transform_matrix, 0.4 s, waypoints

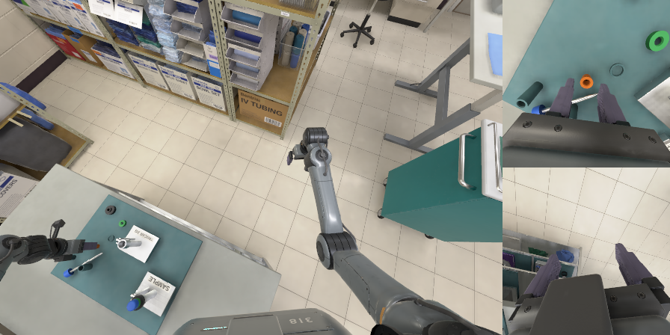R 529 -251 142, 0 0 -100, 0 -100 0, 94. L 235 693 65, 0 0 -100, 3 -100 0, 40. Base. Camera 216 -4 909, 36 -3 -93, -7 -100 0
right matrix: 1.000 0.000 0.000 0.529 0.000 -1.000 0.000 -0.251 0.000 0.000 -1.000 0.142; gripper: 0.094
left matrix: 1.000 0.029 0.000 0.235 0.029 -1.000 -0.002 0.693 0.000 0.002 -1.000 0.065; gripper: 0.040
base: 0.000 0.000 0.000

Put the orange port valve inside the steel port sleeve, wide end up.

right matrix: 1.000 0.000 0.000 0.529 0.000 -1.000 0.000 -0.252 0.000 0.000 -1.000 0.142
left matrix: 1.000 0.029 0.001 0.234 0.029 -1.000 -0.001 0.692 0.001 0.001 -1.000 0.037
